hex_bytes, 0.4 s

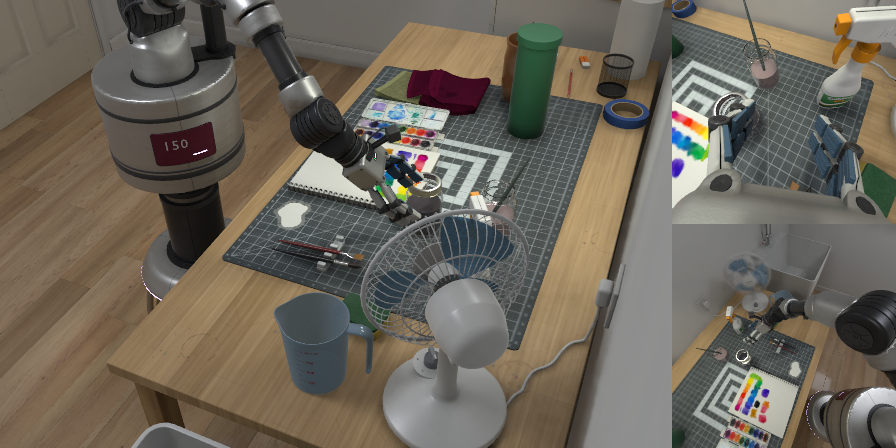R 113 866 1116, 67 74 8, -13 23 -96, 86. Camera 1032, -2 64 77, 100 4 0

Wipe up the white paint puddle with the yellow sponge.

562BE664064B616A09487
